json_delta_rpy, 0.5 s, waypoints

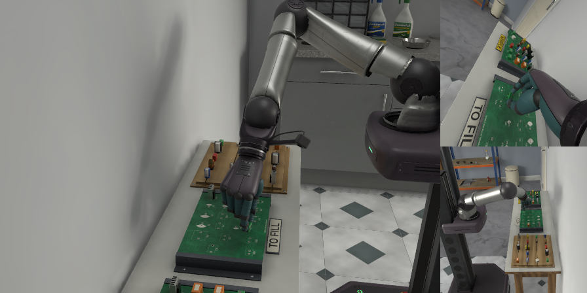R 428 303 63, 1 3 -100, 23 97 3, 6, tips 15 32 124, 15 62 125, 6 45 62, -10 43 56, -22 42 51. Base. Camera 347 1111 586, 15 -91 -39, -99 -17 -1

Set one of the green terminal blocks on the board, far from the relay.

{"arm": {"position": {"x": -7.8, "y": 32.5, "z": -18.8}, "rotation": {"roll": 0.5, "pitch": -0.1, "yaw": 12.9}, "grip": 0.00, "thumb": {"thumb_x": 0.8, "thumb_y": 13.7, "thumb_z": -5.0}, "index": {"index_x": 1.9, "index_y": -13.9, "index_z": -4.7}, "middle": {"middle_x": -0.1, "middle_y": 0.1, "middle_z": 0.0}, "ring": {"ring_x": -0.1, "ring_y": 0.3, "ring_z": -0.2}, "little": {"little_x": 0.7, "little_y": -0.9, "little_z": 0.6}}, "base": {"forward": 0.0, "left": -0.3, "turn_left": 0.0}}
